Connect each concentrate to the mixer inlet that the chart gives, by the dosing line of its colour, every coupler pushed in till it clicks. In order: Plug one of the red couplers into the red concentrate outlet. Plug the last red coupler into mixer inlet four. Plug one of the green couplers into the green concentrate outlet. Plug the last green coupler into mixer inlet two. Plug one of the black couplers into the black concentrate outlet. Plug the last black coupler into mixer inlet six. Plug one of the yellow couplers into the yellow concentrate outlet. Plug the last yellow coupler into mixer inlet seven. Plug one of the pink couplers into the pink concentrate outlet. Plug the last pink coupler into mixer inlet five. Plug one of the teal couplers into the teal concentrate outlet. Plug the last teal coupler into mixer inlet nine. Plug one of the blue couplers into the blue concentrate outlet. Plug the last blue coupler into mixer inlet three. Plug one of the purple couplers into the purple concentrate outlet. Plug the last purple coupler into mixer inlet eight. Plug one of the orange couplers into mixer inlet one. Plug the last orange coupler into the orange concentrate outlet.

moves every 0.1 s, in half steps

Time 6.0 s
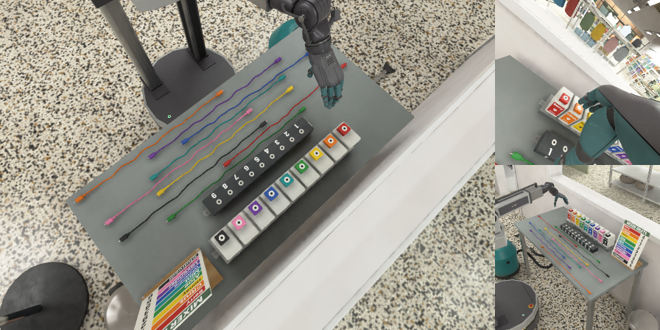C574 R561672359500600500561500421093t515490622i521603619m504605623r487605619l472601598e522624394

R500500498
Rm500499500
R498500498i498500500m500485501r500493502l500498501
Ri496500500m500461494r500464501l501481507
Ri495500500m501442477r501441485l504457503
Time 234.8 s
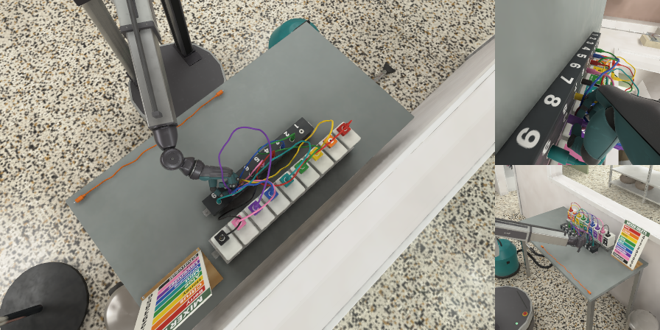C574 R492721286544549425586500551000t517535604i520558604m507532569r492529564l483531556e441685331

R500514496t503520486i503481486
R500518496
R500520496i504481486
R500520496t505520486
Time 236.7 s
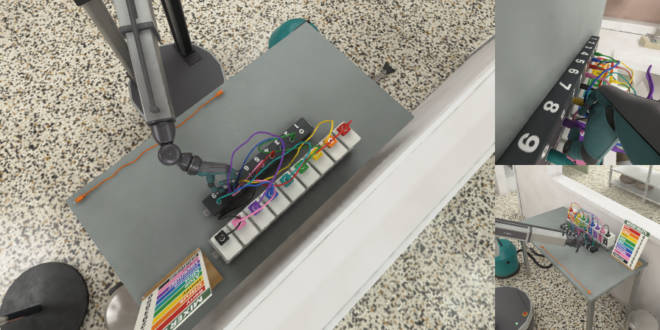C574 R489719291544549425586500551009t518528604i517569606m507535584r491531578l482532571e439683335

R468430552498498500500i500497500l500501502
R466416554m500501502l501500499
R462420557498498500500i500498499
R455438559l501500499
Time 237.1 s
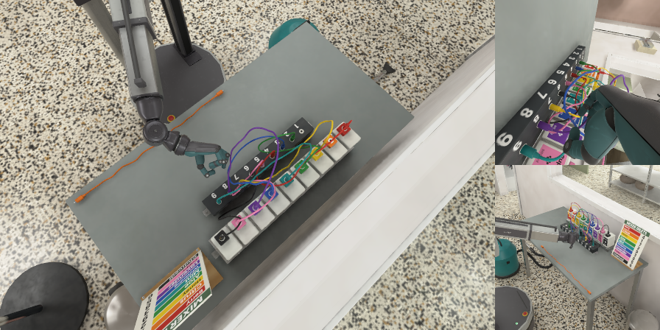C574 R481703302545548425586501552008t518529604i518567606m506536586r492531579l482533571e432669348

R456466553502502500500
R461486543
R478498524
hold
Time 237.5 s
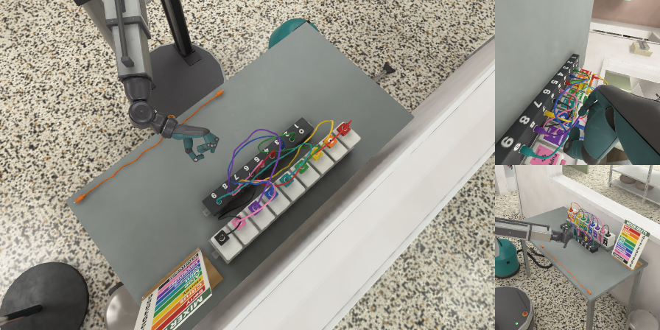C574 R474699312544549425586500551008t518529604i518567605m506536587r492531578l482533571e425665357

hold
hold
hold
hold
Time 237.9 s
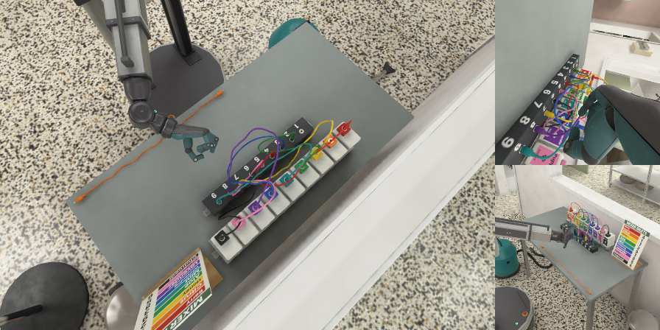C574 R474699312544549425586500551008t518529604i518567605m506536587r492531578l482533571e425665357

hold
B495503500
B485511500
B473520500
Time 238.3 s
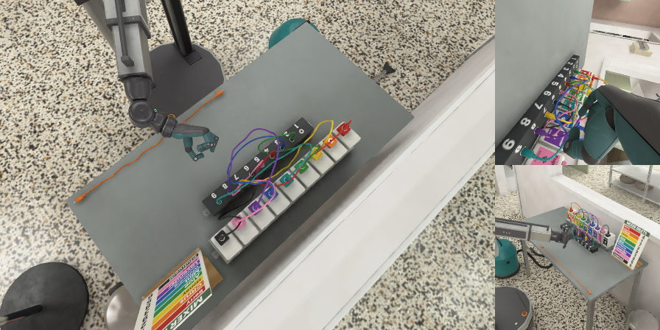C574 R474699314544549425586500551008t518529604i518567605m506536587r492531578l482533571e425665360

B465525500
B465525500
B471521500
B483512500
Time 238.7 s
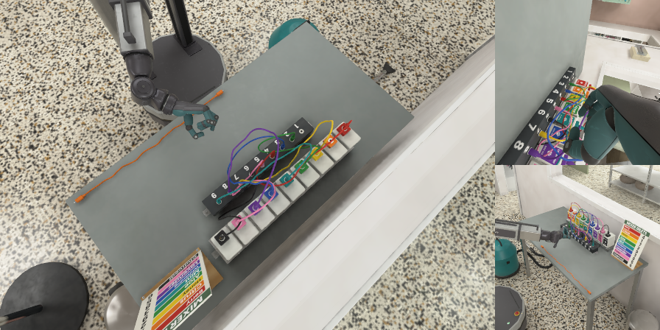C574 R473698330544549425586501551008t518529604i518567605m506536587r492531578l482533571e425665377

hold
hold
hold
hold
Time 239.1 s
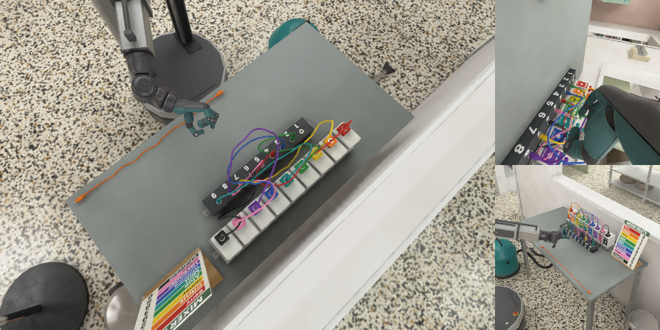C574 R473699333544549425586500551008t518529604i518567605m506536587r492531578l482533571e424665379

hold
hold
hold
R500506524506502498500
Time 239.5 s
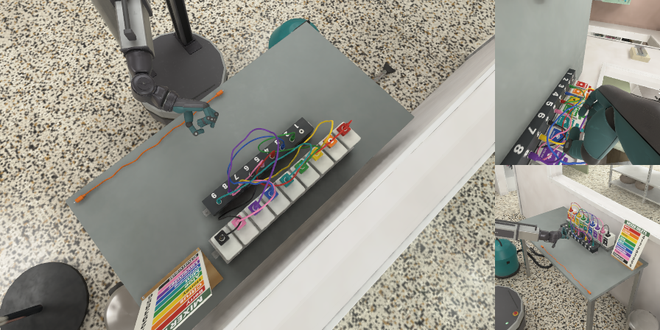C574 R473699334544549425586500551008t518529604i518567605m506536587r492531578l482533571e424665379

R498510550514506499500
R497512570532514496500
R498514574549520494500
R499514572559526490500
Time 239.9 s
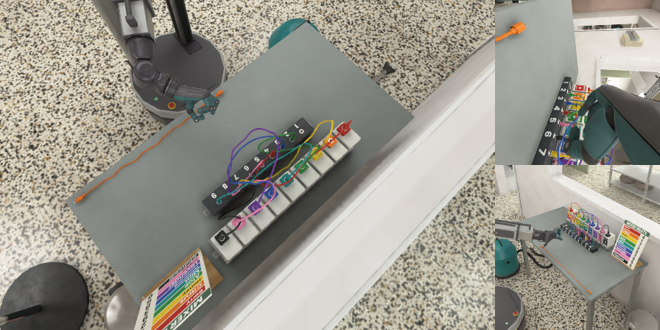C574 R472702349538566435591485539008t518529604i518567605m506536587r492531578l482533571e424664390

R499512564561528493500
R500512558559528492500
R500512554559530492500
R498512548559532492500
